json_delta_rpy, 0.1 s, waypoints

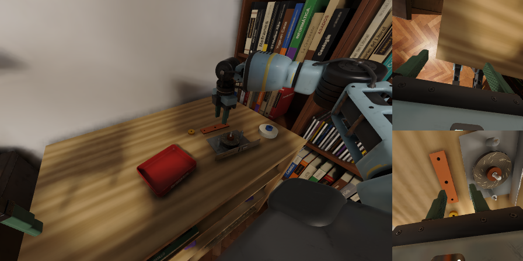R 581 -441 85, 1 0 -100, -98 18 -1, 46. L 441 194 159, 0 0 -100, 0 -100 0, 110. Base. Head -35 40. Camera 213 -49 445, 63 -44 -64, -57 -82 0

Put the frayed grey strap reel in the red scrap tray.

{"right": {"position": {"x": -59.6, "y": 8.1, "z": 6.6}, "rotation": {"roll": -0.3, "pitch": 0.4, "yaw": 0.3}}, "left": {"position": {"x": -0.1, "y": -0.2, "z": 0.3}}, "base": {"forward": -0.2, "left": 0.2, "turn_left": 0.0}, "head": {"pan": 0.6, "tilt": 0.2}}
